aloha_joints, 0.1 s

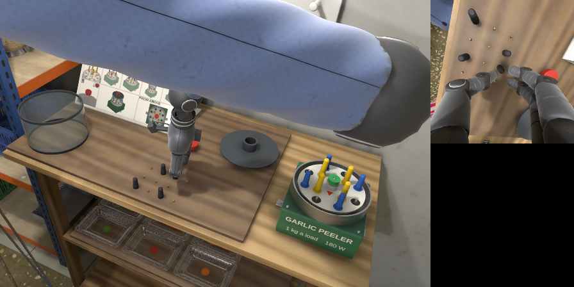R joints 71 42 -105 114 -57 -25 115, 592 -126 67, 7 18 -98, 76 63 17, 22, tips 0 -23 177, 15 22 178, -15 21 178. Torso joints 913. Camera 114 -702 752, 57 53 -63, 72 -69 7
[1.236, 0.732, -1.837, 1.993, -1.001, -0.429, 2.002, 0.14, 0.000, -0.023, 0.177, 0.015, 0.022, 0.178, -0.015, 0.021, 0.178, 0.913]

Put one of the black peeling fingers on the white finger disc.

[1.214, 0.729, -1.839, 1.971, -0.980, -0.438, 1.977, 0.13, 0.000, -0.020, 0.177, 0.015, 0.019, 0.178, -0.015, 0.019, 0.178, 0.913]
